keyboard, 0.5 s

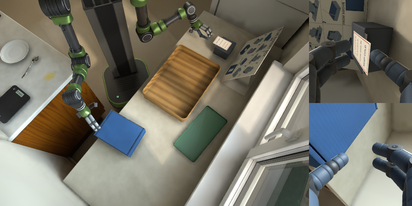R -375 1162 310, 52 53 -67, 32 -85 -42, 32, tips 0 -25 145, 12 24 146, -12 24 146. L 346 1207 985, 72 33 -61, -24 94 23, 26, tips 0 22 146, 12 -21 146, -12 -21 147. Base. Camera 2120, -3 93 37, 100 3 0

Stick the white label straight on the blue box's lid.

L> d4 f2 w3 q1
